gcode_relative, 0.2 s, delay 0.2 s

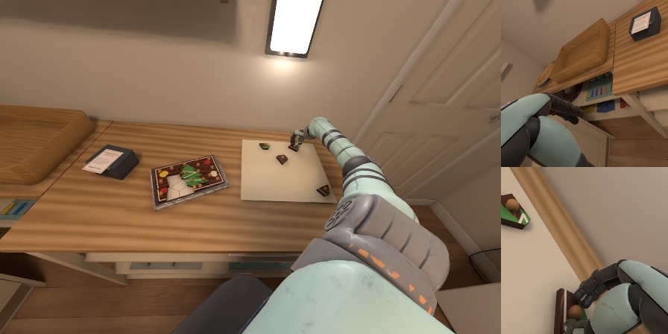R 437 -721 34, 0 0 -100, 91 -41 0, 23, tips 12 22 104, 20 57 105, 6 57 105. L 375 416 303, 0 0 -100, -100 0 0, 81, tips 13 10 103, 18 -89 104, 3 -90 105. Base. Head -42 42. Camera 123 -57 579, 46 -50 -73, -67 -74 9

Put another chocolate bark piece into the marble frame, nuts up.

T1 G91 G1 X0.0 Y0.0 Z0.0 A0.0 B0.0 C0.0 S11.3
T1 M100 (thumb) 0.1 -0.9 0.1
T1 M100 (index) 0.1 -3.1 0.1
T1 M100 (middle) 0.0 -3.8 0.1
